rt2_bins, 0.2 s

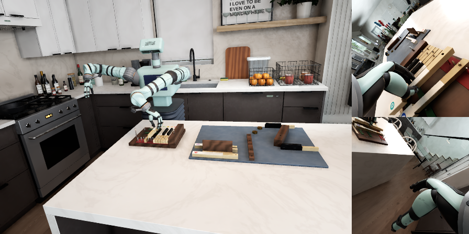R 408 -392 1121, 0 0 -100, 97 25 0, 81, tips 13 -10 103, 20 89 104, 5 90 105. L 625 194 980, -1 3 -100, 1 -100 -3, 8, tips 13 -28 104, 20 -48 105, 5 -49 106. Base. Camera 1748 680 1450, -90 -29 -33, -28 96 -8

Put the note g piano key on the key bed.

0 128 128 128 128 128 128 0 128 128 128 128 128 128 128 128 128 129 129 127 129 127 129 255 128 128 128 128 128 128 128 128 128 128 128 128
